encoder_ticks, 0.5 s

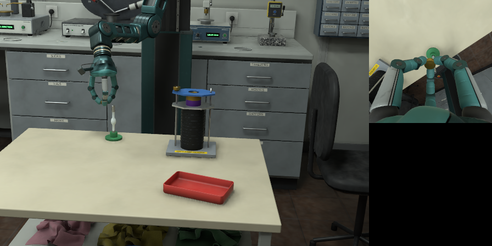R joints 41 21 76 31 -72 127, 466 -259 157, 0 1 -100, -99 -16 0, 18, tips 0 -18 152, 14 8 152, -15 9 152. Torso joints 774. Base. Camera 2146 -159 602, -95 11 -30, 10 99 3
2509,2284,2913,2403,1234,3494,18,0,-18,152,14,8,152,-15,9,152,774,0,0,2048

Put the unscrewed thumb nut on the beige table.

2613,2378,2625,2367,1499,3571,4,0,-4,145,-3,-4,141,2,-2,142,774,0,0,2048
